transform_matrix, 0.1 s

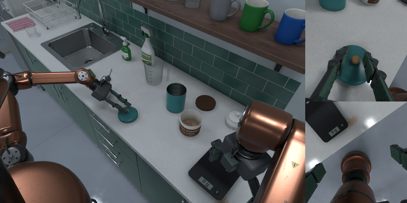R 539 -389 1227, 0 0 -100, -34 -94 -1, 138. L 637 234 977, 39 -66 -64, -87 -50 -1, 36. Camera 219 -429 1824, 47 50 -73, 72 -70 -2
right matrix: 0.940 -0.342 0.003 0.539 -0.342 -0.940 0.004 -0.389 0.001 -0.005 -1.000 1.227; gripper: 0.138
left matrix: 0.316 -0.866 0.388 0.637 -0.557 -0.501 -0.662 0.234 0.768 -0.007 -0.641 0.977; gripper: 0.036

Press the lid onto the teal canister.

right matrix: 0.940 -0.342 0.003 0.539 -0.342 -0.940 0.005 -0.389 0.001 -0.005 -1.000 1.227
left matrix: 0.317 -0.865 0.389 0.637 -0.557 -0.501 -0.662 0.234 0.768 -0.007 -0.641 0.961
